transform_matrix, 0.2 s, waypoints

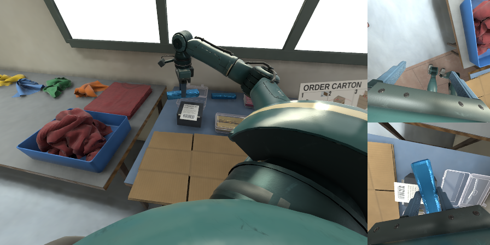R 500 -432 146, 3 -2 -100, 84 -53 4, 41. L 469 276 236, 0 0 -100, 0 -100 0, 110. Base. Head -43 43. Camera 90 -57 466, 53 -50 -68, -68 -73 0
right matrix: 0.534 0.845 0.030 0.500 0.845 -0.534 -0.018 -0.432 0.001 0.035 -0.999 0.146; gripper: 0.041
left matrix: 1.000 0.000 0.000 0.469 0.000 -1.000 0.000 0.276 0.000 0.000 -1.000 0.236; gripper: 0.110
base: 0.000 0.000 0.000
head: -0.751 0.750

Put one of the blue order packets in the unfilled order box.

right matrix: 0.653 0.754 0.069 0.525 0.757 -0.651 -0.055 -0.482 0.003 0.088 -0.996 0.137; gripper: 0.037
